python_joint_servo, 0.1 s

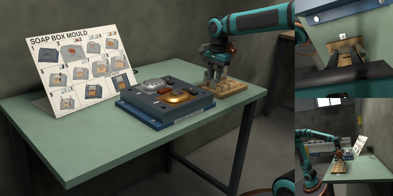R joints 14 -11 118 0 73 81, 519 -118 891, 0 0 -100, 100 -10 0, 33. Camera -72 929 1332, 62 -66 -42, -72 -69 3
arm.servo_j([0.251, -0.189, 2.055, -0.004, 1.270, 1.420])
arm.gripper.move(0.033)

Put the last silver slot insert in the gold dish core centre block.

arm.servo_j([0.192, -0.214, 1.992, -0.004, 1.358, 1.478])
arm.gripper.move(0.001)
